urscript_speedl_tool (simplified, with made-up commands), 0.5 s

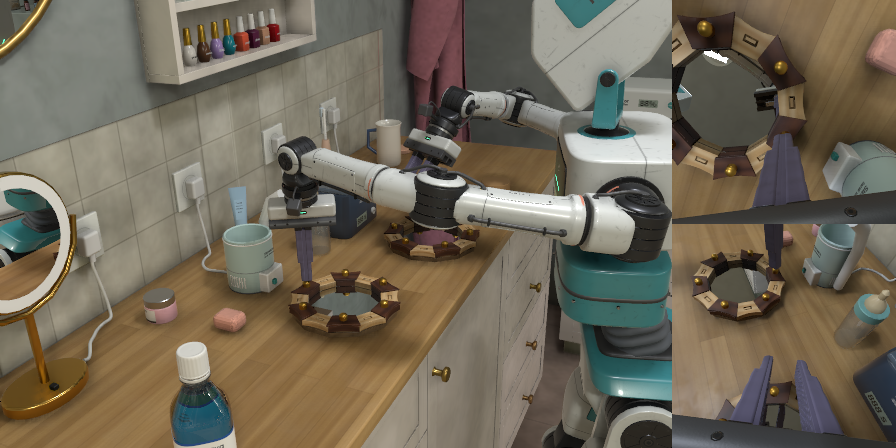R 116 583 1476, -54 77 -35, -55 0 84, 29. L -92 653 1283, -1 100 10, -100 0 -5, 0. Base. Camera 715, -2 39 92, 100 5 0

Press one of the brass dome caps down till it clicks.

right: speedl(in_tool([0.000, 0.000, 0.000, 0.00, 0.00, 0.00]), a=5)
right: rq_move(198)
left: speedl(in_tool([-0.068, -0.132, -0.008, 0.02, 0.15, 0.42]), a=5)
left: rq_move(255)
set_base([0.000, 0.000, 0.000])
